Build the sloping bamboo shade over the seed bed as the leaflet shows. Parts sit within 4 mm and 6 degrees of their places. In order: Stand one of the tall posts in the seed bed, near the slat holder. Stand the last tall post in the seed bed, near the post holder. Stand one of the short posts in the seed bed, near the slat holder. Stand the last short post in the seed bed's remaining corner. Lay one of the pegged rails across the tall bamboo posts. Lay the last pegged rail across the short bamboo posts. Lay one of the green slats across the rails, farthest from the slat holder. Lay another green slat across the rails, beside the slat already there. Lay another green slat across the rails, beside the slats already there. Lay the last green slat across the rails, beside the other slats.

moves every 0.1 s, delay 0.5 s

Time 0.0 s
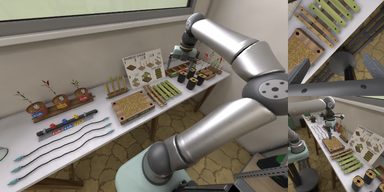C547 R556579379495599509597507478110e579539287

hold
B500504500
B500513500
B500526500
B501538500
B501548500
B500556500
B501561500
B501563499
B501562499
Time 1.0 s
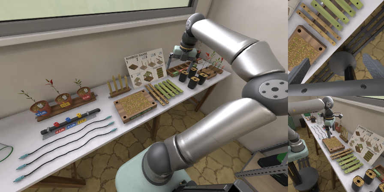C547 R556580379494599509597507478110e579539287

B501559500
B500553500
B501544500
B501533500
B500521500
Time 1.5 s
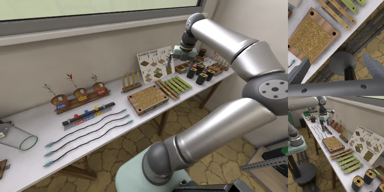C547 R556579379495599509597507478110e579539288

B500509500
hold
hold
hold
hold
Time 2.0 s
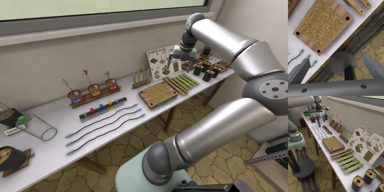C547 R556579379495599509597507478110e579538288

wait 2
R499499499500501501500
R498497498500504502500
R496495497501507502500
R493494495501509503500
R491492493501511505500
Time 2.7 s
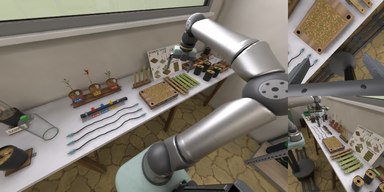C547 R556579379495599509597507478110e579539287

R489490492500514507500
R487488491500517508500
R485487491500520509500
R482486491499522510500
R479485491498524511500
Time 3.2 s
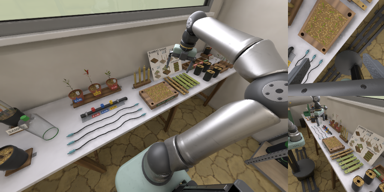C547 R553577377490599511593513465110e577537283

R476485490497526513500e482488482
R474485491496528514500
R473485493494530515500
R471486494493532516500
R469487496491533517500e475488485
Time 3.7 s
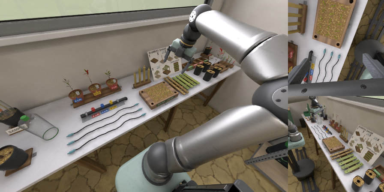C547 R544569372478596516569527432110e572532275

R468489498489534519500e472488487
R468491502488536520500e473489490
R469492505486537521500e473491493
R470494508484537522500e472491497
R472497512482538523500e471492500
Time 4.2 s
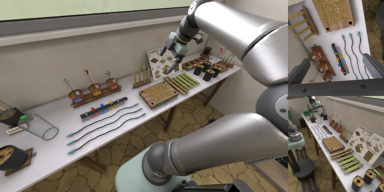C547 R528561368463590524510529405110e560525266

R475499515480538525500e472493503
R477502519479538526500e473494506
R481505523478538526500e474495509
R484507526477538526500e475496513
R488510529476538527500e476497517
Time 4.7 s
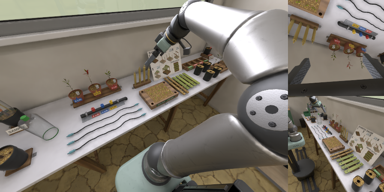C547 R511558372448579532439493421110e544520263

R491514533476538528500e477498521
R494518536476536528500e479499525
R496522538476535527500
R499526539476534527500
R502531538477533526500e487504532
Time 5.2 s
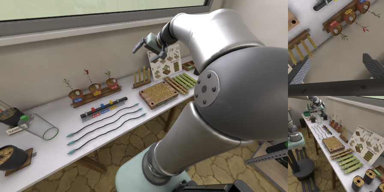C547 R502561385439566544424435492110e529517270

R506535537478533526500e492506533
R510537535479531525500e495508533
R509539532480529524500e496509534
R512539529481528523500e499510532
R514538524483526522500e501510529
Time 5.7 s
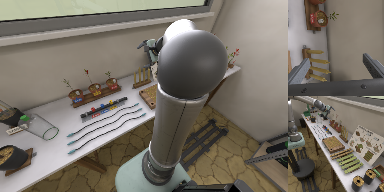C547 R500574406441557557484422561110e519518287

R514536520484523520500e503510526
R513534517486521518500e504510524
R513530514488519515500e504509520
R512526510490516513500e505508516
R510521507492513511500e505507513
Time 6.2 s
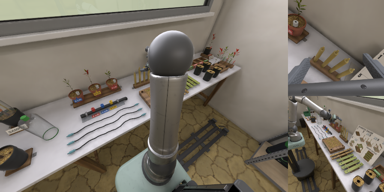C547 R507595423449555567552458574110e518523305

R508517506494511509500e503505510
R505512504496507506500e502504507
R503507502497504503500e502502504
hold
hold
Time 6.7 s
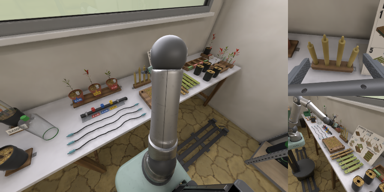C547 R514611430456556570582493557110e521528315

hold
R497506505500500500460
R494512510500500500460
R492516514500500500460
R491515514500500500465
R491516514
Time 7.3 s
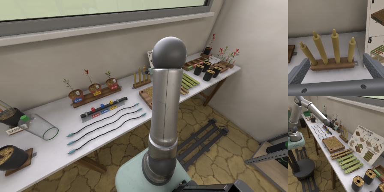C547 R515614431458557571586500550110e522529317

R491516514
R492516514
R492516514
R492516514
R491516514501500500500
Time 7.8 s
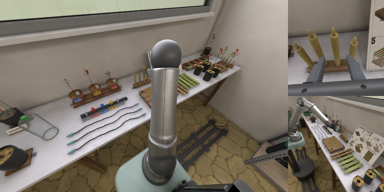C547 R512621437458557571586500550035e520535326

R492514513
R494512511
R497507506
hold
hold
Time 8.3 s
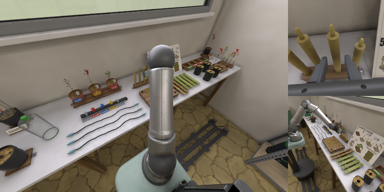C547 R507630445458557571586500550035e519542334

R500499500500500499475
R500500500
hold
hold
R500498500
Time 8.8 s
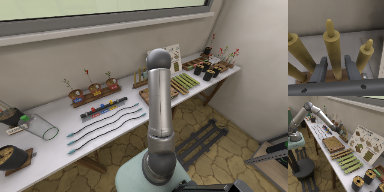C547 R505634449458556571586500551035e518545337

R500489500
R500478500
R500470499
R502466499
R510467495
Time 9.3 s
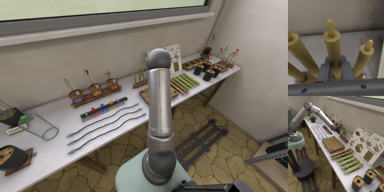C547 R505634449459557571586499551018e518544337

R519471491
R533478486
R544487483
R551495485
R553501489
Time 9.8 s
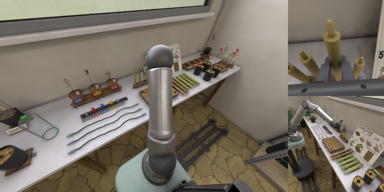C547 R507619448459557571586499550018e519538330

R553507495
R553510499
R548514501
R541516500
R526518500
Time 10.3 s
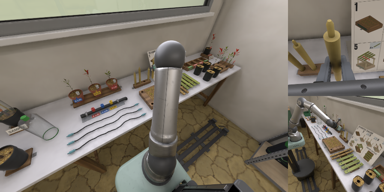C547 R530612440459557571586499551018e527534325

R511519501
R502512501
R500504500
hold
hold
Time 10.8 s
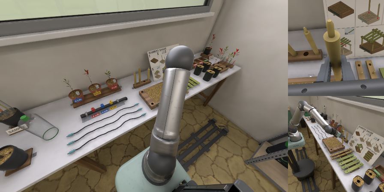C547 R553620439459557571586499551018e537541331

hold
R500502500
R499505500
R499506500
R500505500
R500505500
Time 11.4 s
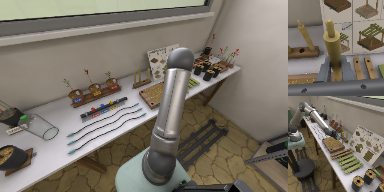C547 R554623440459557571586499551018e538542333

R500506500
R500506500
R500505500
R500505500
R500506500
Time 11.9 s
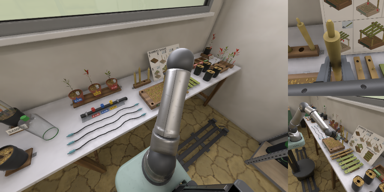C547 R554626440459557571586499551018e538543334

R501506500
R501506500
R500506500
R500505500e498503504
R500505500
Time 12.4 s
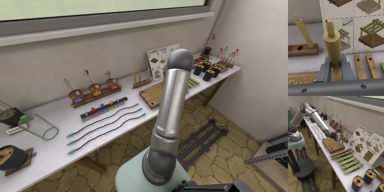C547 R554629440459557571586499551018e539544335

R500506500
R500506500
R500506500
hold
R500501500
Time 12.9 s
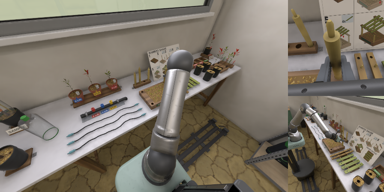C547 R554632440459557571586499551018e539546336

hold
hold
R500501500500500500517
hold
hold
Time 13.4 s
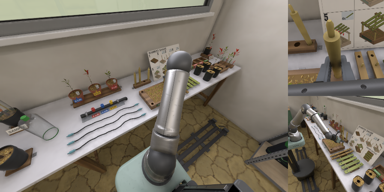C547 R554634440459557571586499550018e539547337

hold
R501499498
R505495491
R509490484
R513487478
R512486475
R506485473
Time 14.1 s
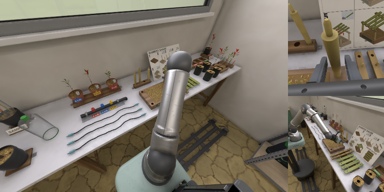C547 R554635440459557571586499550035e539547337

R494486476499499500500
R474491487
R457496499
R449498506
R449498508
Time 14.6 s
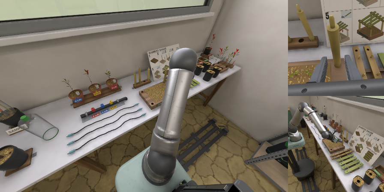C547 R559629429459556572586499550035e540539328

R449498509
R449498508
R449498508
R450499508
R452499508
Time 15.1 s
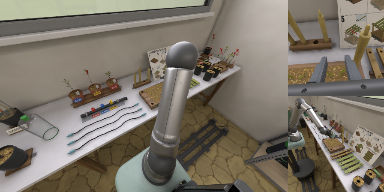C547 R540625426458557571586500551035e531533323

R456498507
R467498506
R478499504
R490500502
R497500500
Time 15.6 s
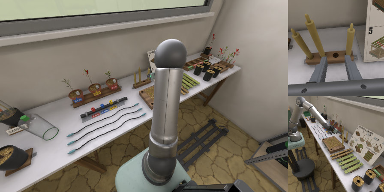C547 R512624431458557571586500551035e521532322

hold
hold
hold
hold
R501500500
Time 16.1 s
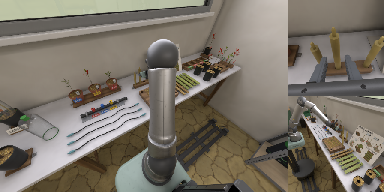C547 R499623433458557571586500551035e518532322

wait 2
R500501501
R498505505
R495510508
R493513510
R493513512
R494514512
R493513511
R494511510
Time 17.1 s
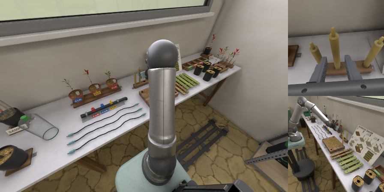C547 R499625435458557571586500551035e517534325

R495510509
R497506505
hold
hold
R500499500499501500475
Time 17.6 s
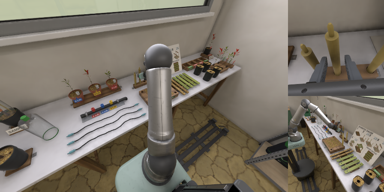C547 R495632441458557571586500551035e516540332

hold
R500500499500500500500
hold
R500498500
R500489501
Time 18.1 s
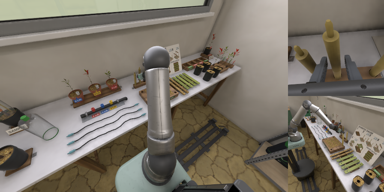C547 R494634443459558571586500551030e515541333

R500479500
R500471499
R500467499
R501467493
R503469484
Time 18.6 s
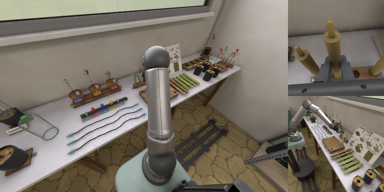C547 R494632443459557571586500551018e516540332

R506475470
R508484457
R508498451
R508510451
R508518456
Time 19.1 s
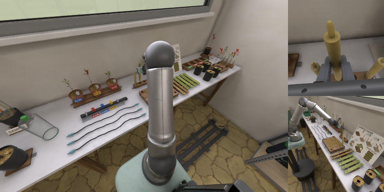C547 R495615439459557571586500550018e517532322

R507521463
R504522477
R502520491
R501513498
hold
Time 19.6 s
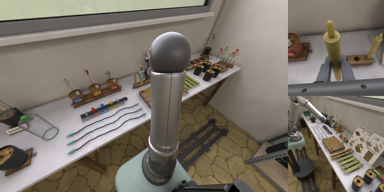C547 R499615414459557571586500550018e519523304

hold
hold
hold
hold
R500501500
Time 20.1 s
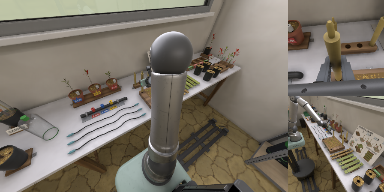C547 R500623408459557571586500551018e519524305

R500504500
R499506500
R499506500
R500505500
R500506500
R500506500
R500505500
R500505500
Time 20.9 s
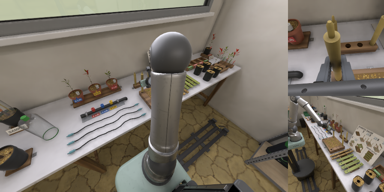C547 R500625408459557571586500551018e519524307

R500506500
R500506500
R500506500
R500506500
R500505500
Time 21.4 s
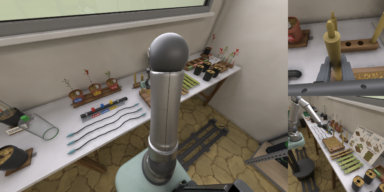C547 R500628408459557571586500551018e518525309

R500505500
R500506500
R500506500
R500505499
R500504500
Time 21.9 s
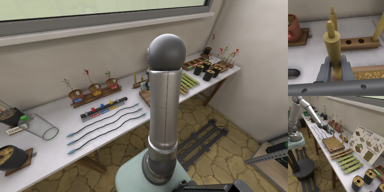C547 R500631408459558571586500550018e518526311

R500502500
hold
hold
R500501500500500500517
hold
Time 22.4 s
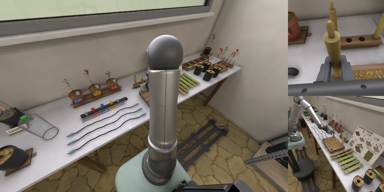C547 R500634408459558571586500551018e517527314

hold
hold
R502498498
R506494491
R511490483
R514487478
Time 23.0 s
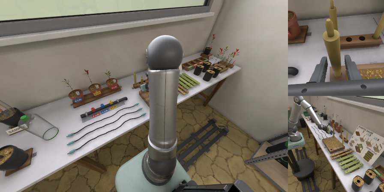C547 R500635408459557571586500551035e517528314

R518485481
R525485492
R529488508
R529493526501500501500
R523498539
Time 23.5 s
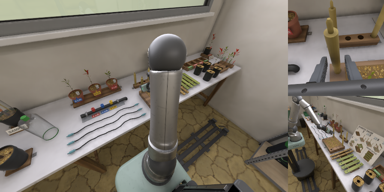C547 R503631403459557571586500550035e519524307

R515504546
R507508549
R504510550
R504510549
R503509546
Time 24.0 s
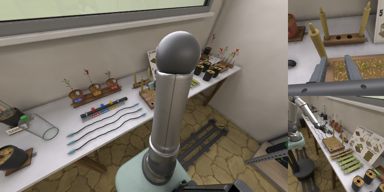C547 R517625407458556571586500551035e524525309

R502508540
R502506530
R501503519
R500501509
R500500502501500500500
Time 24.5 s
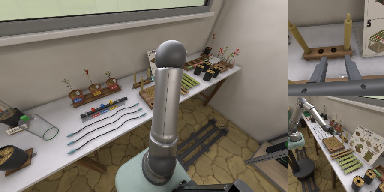C547 R521630433458557571586500551035e525537329

hold
hold
R495504507
R491508514
R489511517
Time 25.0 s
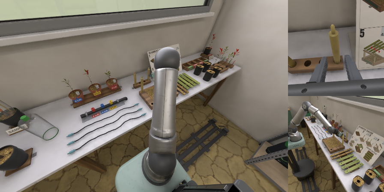C547 R522632445458556571586500551035e526543335

R490510517
R490509517
R491508514
R495505508
hold
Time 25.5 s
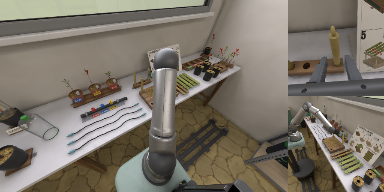C547 R520634448458556571586500551035e525546339

hold
R500500500500500500475
hold
hold
hold
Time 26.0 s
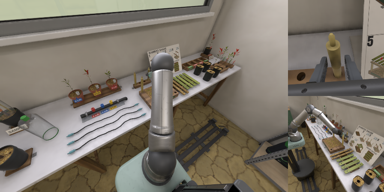C547 R516638455458556571586500551035e524551343

R500498500
R500490500e496496496
R500480500e495491492
R500471499e496488489
R501467499
